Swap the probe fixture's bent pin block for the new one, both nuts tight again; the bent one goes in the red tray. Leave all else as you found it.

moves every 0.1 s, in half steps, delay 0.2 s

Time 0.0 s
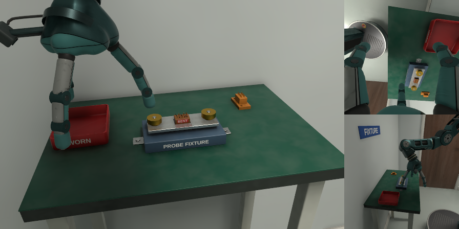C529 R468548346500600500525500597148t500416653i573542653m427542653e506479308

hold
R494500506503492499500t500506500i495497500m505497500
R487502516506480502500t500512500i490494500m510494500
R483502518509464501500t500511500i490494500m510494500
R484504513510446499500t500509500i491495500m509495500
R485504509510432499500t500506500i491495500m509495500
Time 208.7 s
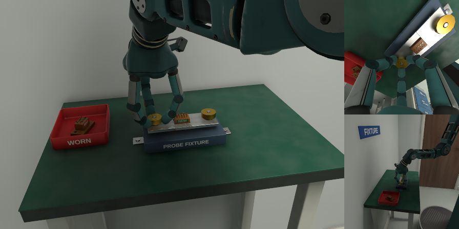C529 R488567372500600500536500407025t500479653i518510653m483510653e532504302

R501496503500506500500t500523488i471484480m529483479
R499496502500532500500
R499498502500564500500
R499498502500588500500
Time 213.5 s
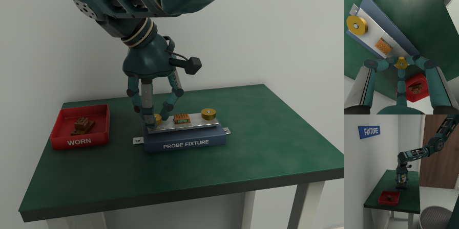C529 R488567372500600500406500465023t500481652i517510652m484509652e515493317

R503500499497462501500t500499499i501501500m498501500
R501500498499430502500i501501500m498501500
R501500498502416501500t500495500i504502500m494504500
R501500498502410501500t500493501i505503500
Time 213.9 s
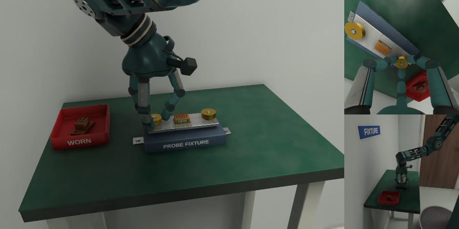C529 R488567373500600499410500456028t500478652i520512653m481511653e515493317

R500500500500410500500i504502500
R500500500500410500500t500498501
R500502500500410500500
R501502498500410500500
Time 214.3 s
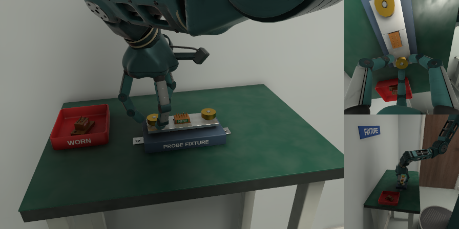C529 R488567373500600500458500409040t500471653i524514653m476514653e524500307

R503500499502412501500t500503500i497498500m503498500
R502498501502422501500t500509500i492496500m508495500
R502498501502440501500t500513500i489494500m511494500
R500500500500488500500t500507499i494497499m506497499
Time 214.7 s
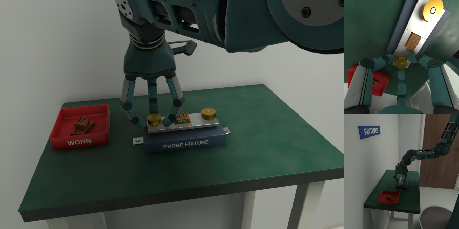C529 R488567372500600500521500402033t500475653i522513653m479512653e531503302

R500502500500540500500t500507496i489494494m511494494
R500502500498572499500t500518489i476486484m524486484
R500500500500584500500t500524486i471483479m529483479
R502500501501590498500t500526485i470483478m530482477
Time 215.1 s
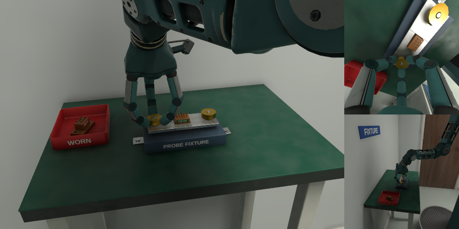C529 R488567372500600500511500401024t500479653i517510652m483510652e531503302

R502498501500588500500t500527484i468482476m531482476
R503498499500566500500t500525485m530483478
R501498498500496500500
hold
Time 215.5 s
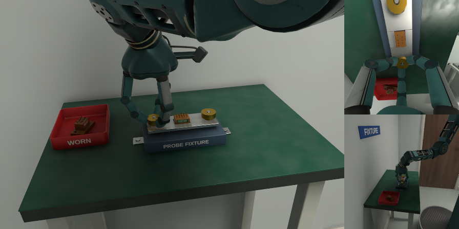C529 R488567373500600500447500415022t500482651i519511652m485509651e522499309

hold
Ri466480475
hold
Rt500521488i469482478m527485481
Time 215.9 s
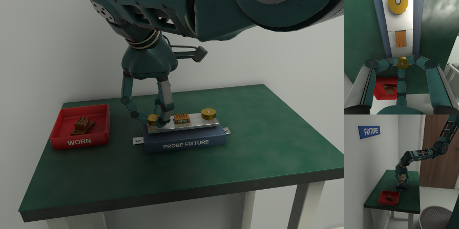C529 R488567373500600500457500410021t500483651i519511652m485509651e523500308

Rt500510495i485491492m513493493
Rt500499500i500500501m500500501
Ri501500500m499500500
Rt500499500i501501500m499501500
Rt500499499i501501499m499501499
R501500498t500497499i503502499m498501499
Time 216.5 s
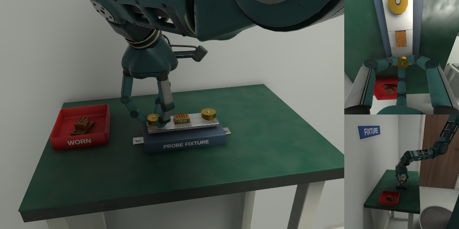C529 R488567373500600500457500410026t500480651i520512653m483510652e524500307

Rt500493500i504502500m494503500
Rt500492501m493504500
Rt500495502m495503501
Rm498501501
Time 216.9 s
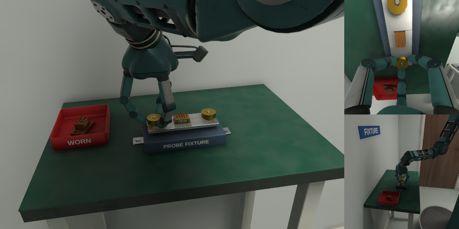C529 R488567373500600500457500410035t500475651i523513652m479512651e524500307

R499492502
R500482500
R502468497
R505452492t500499500i501501500m499500500
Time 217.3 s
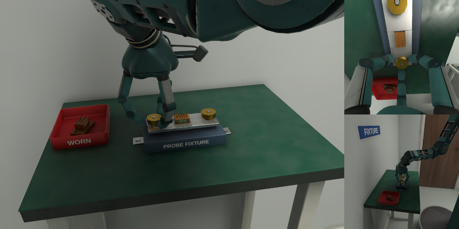C529 R488566373500600500457500410040t500472653i524514652m475514652e524500307

R512436482500502500500t500494500i506503500m495503500
R519426472500504500500t500488500i511506500m490506500
R521426464t500487500i512507500m488507500
R523430462498504499500
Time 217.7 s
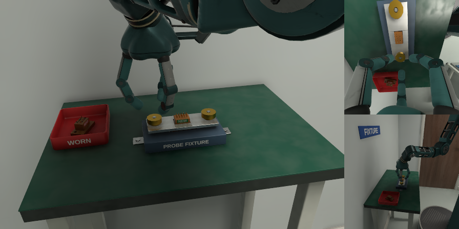C529 R490554370500600500456500410047t500468653i527516652m473516653e527502304

R520448470
R515466481
R505484492
R501494498
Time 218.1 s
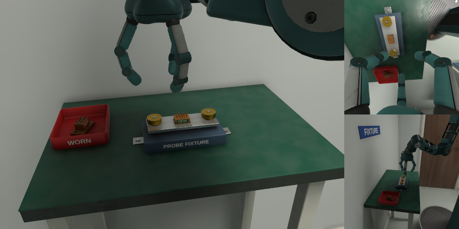C529 R494541363500600500454500411070t500457653i537522653m463522653e529503300

hold
hold
hold
hold
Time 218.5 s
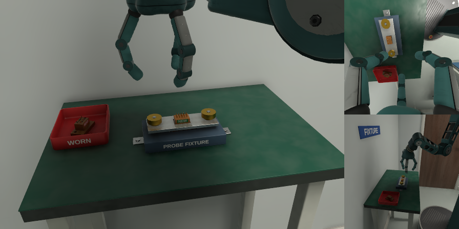C529 R495539362500600500454500411071t500457653i538522652m462522653e529503300

hold
hold
hold
hold
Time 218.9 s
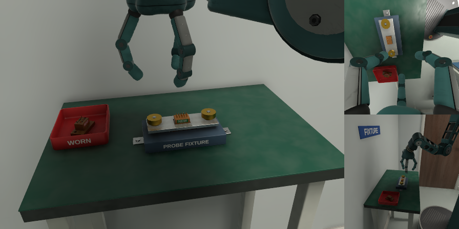C529 R495539362500600500454500411071t500457653i538522652m462522653e529503300

hold
hold
hold
hold
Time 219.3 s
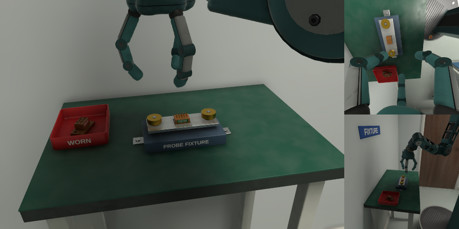C529 R495539362500600500454500411071t500457653i538522652m462522653e529503300

done
